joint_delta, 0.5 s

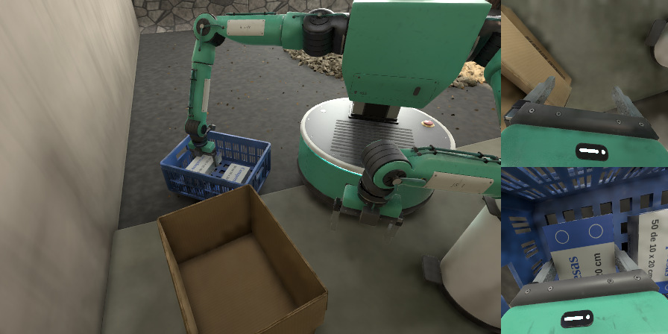R joints 61 93 -125 90 93 -34 -3, 191 -689 80, -14 1 -99, 4 100 0, 95. L joints 64 9 -69 85 62 -103 68, 583 -39 322, 0 0 -100, 0 100 0, 110. Torso joints 69. Camera 1028 -138 857, -71 -28 -64, -34 94 -4

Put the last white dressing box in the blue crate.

R455431474441559570483498 L500500500500500500500500
